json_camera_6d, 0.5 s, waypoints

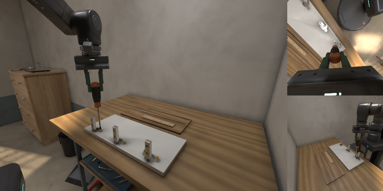R -184 -28 505, 1 96 28, -94 11 -34, 31. Base. Camera 1120, -1 -96 -28
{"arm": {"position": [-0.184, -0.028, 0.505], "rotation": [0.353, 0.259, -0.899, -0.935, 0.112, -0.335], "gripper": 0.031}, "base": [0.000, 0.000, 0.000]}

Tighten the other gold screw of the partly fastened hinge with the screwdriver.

{"arm": {"position": [-0.184, -0.026, 0.505], "rotation": [-0.077, 0.281, -0.956, -0.997, -0.009, 0.077], "gripper": 0.023}, "base": [0.000, 0.000, 0.000]}
